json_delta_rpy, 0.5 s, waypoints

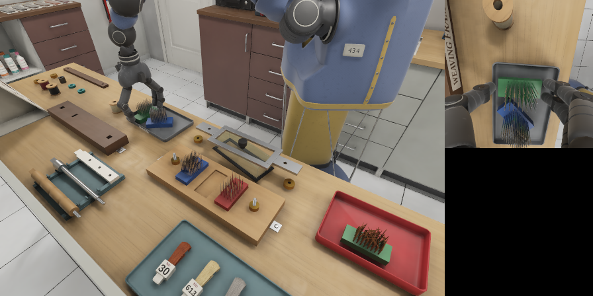R 287 -801 37, -2 2 -100, -81 59 3, 93, tips 0 -58 177, 15 58 178, -15 57 178. Base. Camera 1036 -486 512, -75 -3 -66, -3 100 -1

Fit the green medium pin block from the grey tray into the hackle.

{"arm": {"position": {"x": -10.8, "y": 9.7, "z": 1.6}, "grip": 0.59, "thumb": {"thumb_x": 0.0, "thumb_y": 1.0, "thumb_z": 0.0}, "index": {"index_x": 0.0, "index_y": -2.0, "index_z": 0.0}, "middle": {"middle_x": 0.0, "middle_y": -2.0, "middle_z": 0.0}}}
